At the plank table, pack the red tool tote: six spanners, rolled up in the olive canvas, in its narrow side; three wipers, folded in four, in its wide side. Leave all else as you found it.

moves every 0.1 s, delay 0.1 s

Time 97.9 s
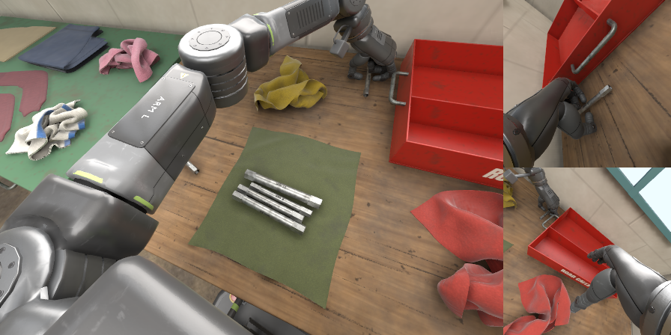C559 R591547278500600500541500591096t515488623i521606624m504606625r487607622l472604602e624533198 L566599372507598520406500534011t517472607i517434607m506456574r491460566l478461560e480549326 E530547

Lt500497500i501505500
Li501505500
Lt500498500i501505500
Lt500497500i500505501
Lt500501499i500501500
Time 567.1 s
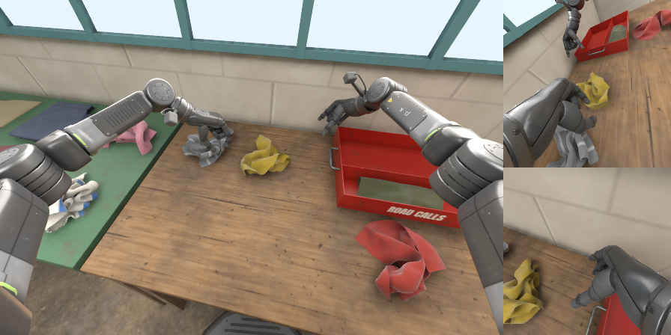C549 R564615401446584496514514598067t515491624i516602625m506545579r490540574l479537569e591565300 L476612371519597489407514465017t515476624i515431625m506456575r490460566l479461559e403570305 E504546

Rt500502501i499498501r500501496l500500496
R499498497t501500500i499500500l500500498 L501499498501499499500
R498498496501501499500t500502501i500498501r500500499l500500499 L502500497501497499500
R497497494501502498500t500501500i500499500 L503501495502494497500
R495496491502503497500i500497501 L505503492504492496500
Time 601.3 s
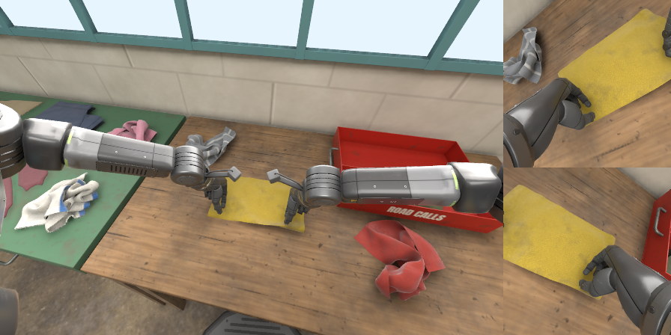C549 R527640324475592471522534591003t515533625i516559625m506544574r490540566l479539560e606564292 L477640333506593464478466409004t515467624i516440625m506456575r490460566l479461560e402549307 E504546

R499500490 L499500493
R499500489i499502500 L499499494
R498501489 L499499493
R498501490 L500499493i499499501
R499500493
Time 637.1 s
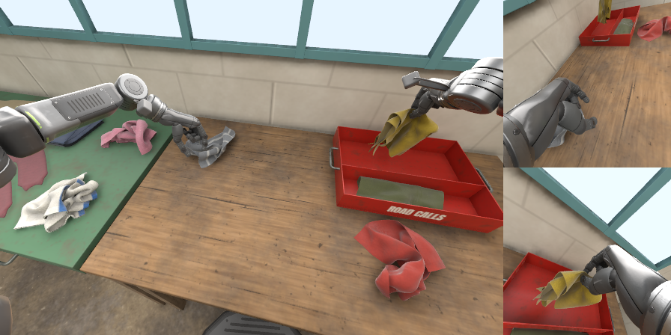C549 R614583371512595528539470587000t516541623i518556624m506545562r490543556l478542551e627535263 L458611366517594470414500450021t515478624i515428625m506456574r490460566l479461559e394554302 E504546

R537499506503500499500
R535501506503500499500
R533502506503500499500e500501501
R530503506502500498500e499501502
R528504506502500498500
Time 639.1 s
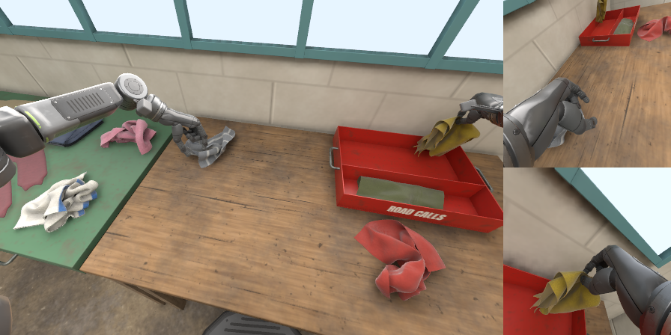C549 R664599384518590540536457582000t516541623i518556624m506545562r490543556l478542551e624549272 L458611366517594470414500450021t515478624i515428625m506456574r490460566l479461559e394554301 E504546

hold
hold
hold
hold
hold
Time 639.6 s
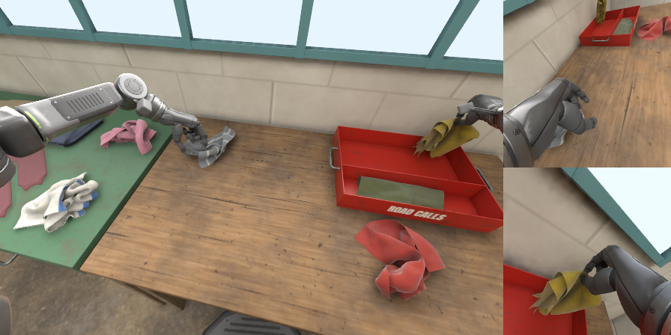C549 R665600385518590540536456582000t516541623i518556624m506545562r490543556l478542551e623550273 L458611366517594470414500450021t515478624i515428625m506456574r490460566l479461559e394554301 E504546

R498498499
R497497499
hold
R499498498
hold
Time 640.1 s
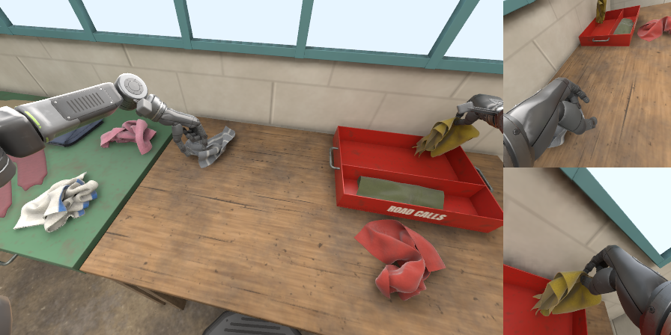C549 R664600385518590540536456582000t516541623i518556624m506545562r490543556l478542551e623550273 L458611366517594470414500450021t515478624i515428625m506456574r490460566l479461559e394554301 E504546

hold
hold
hold
hold
hold
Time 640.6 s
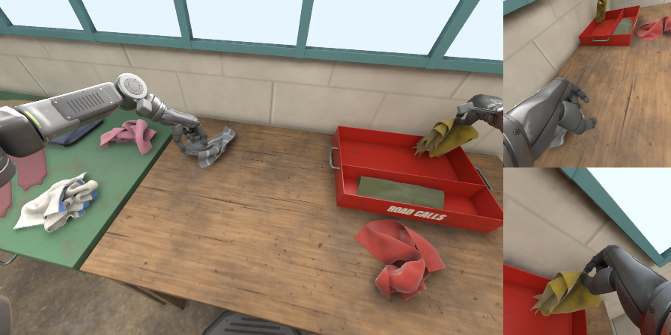C549 R664600385518590540536456582000t516541623i518556624m506545562r490543556l478542551e624550273 L458611366517594470414500450021t515478624i515428625m506456574r490460566l479461559e394554302 E504546

hold
hold
hold
hold
hold
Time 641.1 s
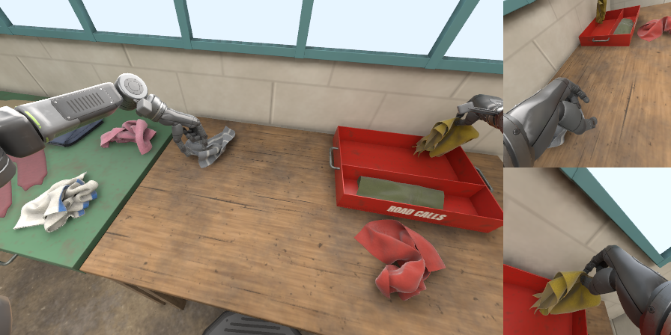C549 R664600385518590540536456582000t516541623i518556624m506545562r490543556l478542551e624550273 L458611366517594470414500450021t515478624i515428625m506456574r490460566l479461559e394554302 E504546

hold
hold
hold
hold
hold
R499499500
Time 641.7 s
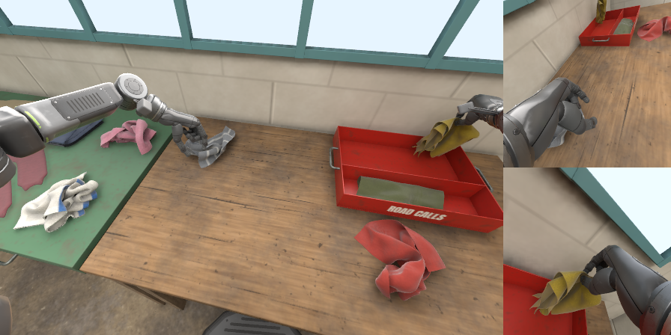C549 R664600385518590540536456582000t516541623i518556624m506545562r490543556l478542551e624550273 L458611366517594470414500450021t515478624i515428625m506456574r490460566l479461559e394554302 E504546

R499499501501500500500
R499501503502500499500
R499502505503500498500
R500504505504500498500
R500504505504500499500
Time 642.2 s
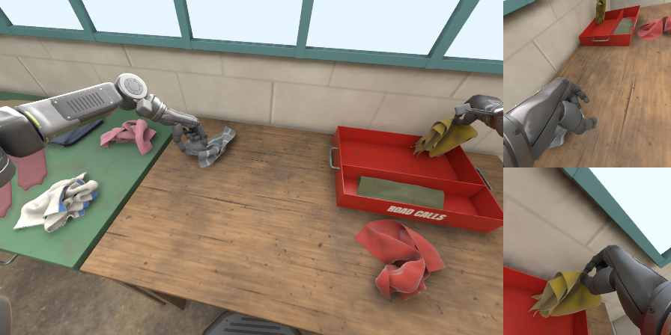C549 R665601387519589542536454581000t516541623i518556624m506545562r490543556l478542551e623551274 L458611366517594470414500450021t515478624i515428625m506456574r490460566l479461559e394554302 E504546

R500505502503500499500
R499505498502500499500
R498505493
R497505490500500500500
R496505489499500501500
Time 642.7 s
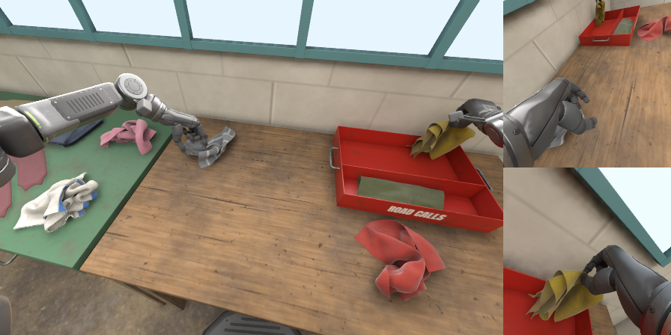C549 R665604387520586546535450579000t516541623i518556624m506545562r490543556l478542551e623555274 L458611366517594470414500450021t515478624i515428625m506456574r490460566l479461559e394554301 E504546

R496505488
R496505488498500501500
R497506488
R496505488498499501500
R496507487497499501500
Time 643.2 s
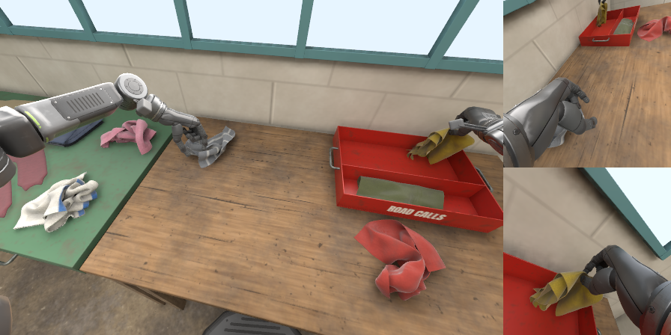C549 R664608382519588544536452580000t516541623i518556624m506545562r490543556l478542551e626557268 L458611366517594470414500450021t515478624i515428625m506456574r490460566l479461559e394554302 E504546

R496506487497499501500
R496507487498499501500
R496507487497499501500
R497508487497499501500
R496507488497499501500
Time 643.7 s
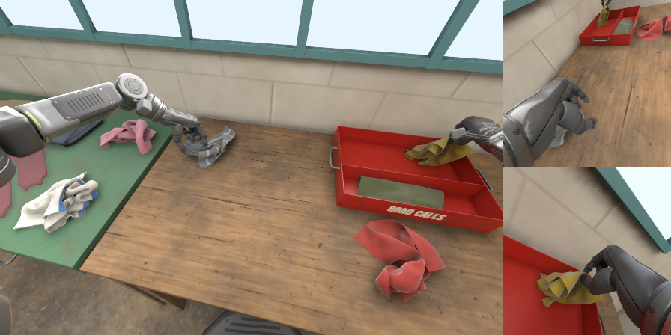C549 R662613376517590540535457583000t516541623i518556624m506545562r490543556l478542551e629556263 L458611366517594470414500450021t515478624i515428625m506456574r490460566l479461559e394554302 E504546

R497508488496499502500
R496508489496499502500
R496508489496500501500
R496509489496500501500
R497508489496499502500e501496498
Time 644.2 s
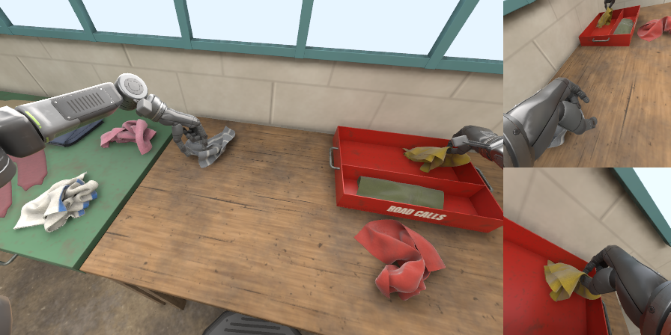C549 R661618370514593534535463586000t516541623i518556624m506545562r490543556l478542551e631556260 L458611366517594470414500450021t515478624i515428625m506456574r490460566l479461559e394554302 E504546

R498508489496499502500e500494499
R497507490496500501500
R496507491496500501500
R497508491496500502500
R497506492496500502500
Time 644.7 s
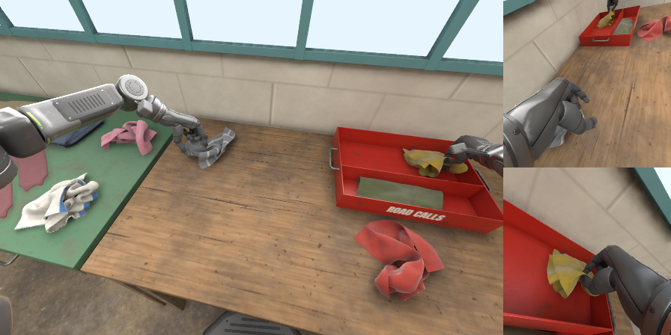C549 R660624365511596527536471589000t516541623i518556624m506545562r490543556l478542551e631555259 L458611366517594470414500450021t515478624i515428625m506456574r490460566l479461559e394554302 E504546

R498505493497500501500
R498503495498500500500
R498502496
R498500498499500500500
hold
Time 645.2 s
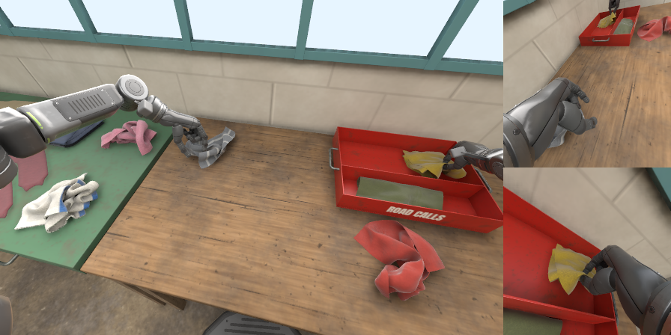C549 R659627362509597523536475590000t516541623i518556624m506545562r490543556l478542551e631555258 L458611366517594470414500450021t515478624i515428625m506456574r490460566l479461559e394554302 E504546

R499498499
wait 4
Rt501521491i502479490
Rt501518493i501482492
R499499498t501516494i501483493
Rt501509496i502489496m500500502r500499502l500499501
